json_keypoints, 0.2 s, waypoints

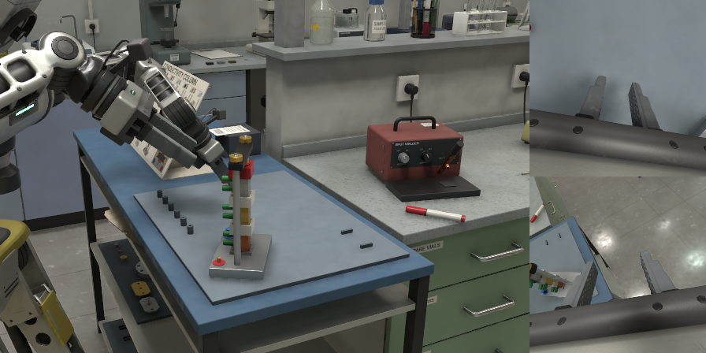R 459 -242 343, 77 14 -62, 17 -99 0, 58. L 439 322 92, 45 31 -84, 58 -82 2, 32. Base. Camera 627 -1059 607, -6 94 -34, 100 7 0
{"right": {"points": [365.9, -258.3, 416.8, 452.1, -203.8, 342.6, 465.4, -280.4, 342.5]}, "left": {"points": [384.2, 285.1, 192.7, 453.6, 300.6, 92.6, 423.5, 343.1, 91.8]}, "base": [0.0, 0.0, 0.000]}

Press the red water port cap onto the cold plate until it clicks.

{"right": {"points": [365.9, -258.0, 417.5, 451.7, -203.3, 342.9, 465.3, -279.9, 343.0]}, "left": {"points": [387.2, 333.0, 186.1, 448.6, 367.6, 85.5, 407.5, 399.5, 84.9]}}
